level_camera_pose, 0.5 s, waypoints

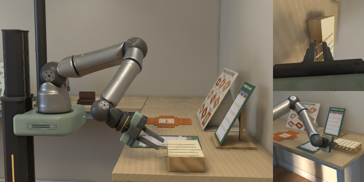R 74 323 1207, 87 50 -5, 50 -87 -3, 20. Camera 1178, 0 12 99, 100 0 0
R519581552587550495550413497020

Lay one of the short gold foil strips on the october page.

R519579552586550495550413497020
